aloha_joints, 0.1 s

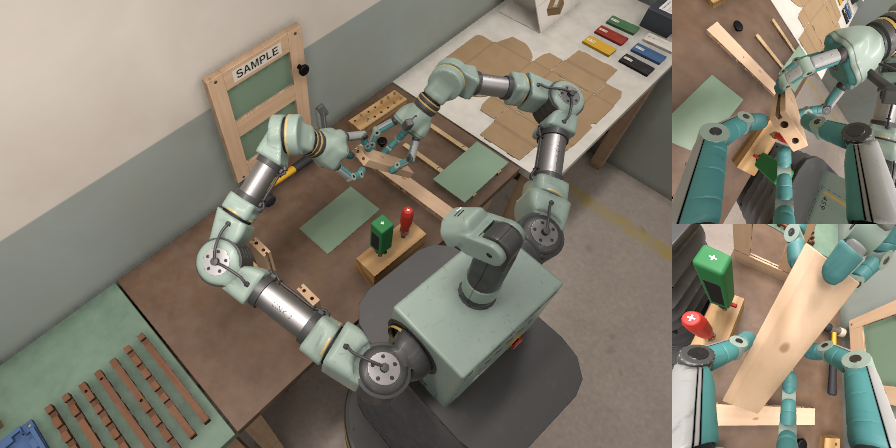R joints 104 62 -84 113 -75 75 -142, 445 -165 257, 11 71 -70, 99 -16 -1, 53, tips 0 -44 147, 22 21 144, -21 21 144. L joints 98 20 -66 93 -90 89 -48, 447 -84 315, -13 -69 -71, -13 -70 70, 43, tips 0 30 146, 26 -15 146, -26 -14 146. Torso joints 275. Base. Camera -126 426 1233, 43 -32 -84, -64 -77 -3
[1.704, 0.344, -1.145, 1.622, -1.569, 1.560, -0.840, 0.31, 0.000, 0.030, 0.146, 0.026, -0.015, 0.146, -0.026, -0.014, 0.146, 1.819, 1.088, -1.473, 1.974, -1.313, 1.313, -2.471, 0.38, 0.000, -0.044, 0.147, 0.022, 0.021, 0.144, -0.021, 0.021, 0.144, 0.275, 0.000, 0.000, 0.000]

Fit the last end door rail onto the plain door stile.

[1.682, 0.322, -1.155, 1.639, -1.588, 1.526, -0.809, 0.25, 0.000, 0.022, 0.146, 0.019, -0.012, 0.146, -0.019, -0.011, 0.146, 1.820, 1.088, -1.473, 1.975, -1.313, 1.314, -2.470, 0.27, 0.000, -0.029, 0.144, 0.021, 0.012, 0.143, -0.021, 0.013, 0.143, 0.275, 0.000, 0.000, 0.000]
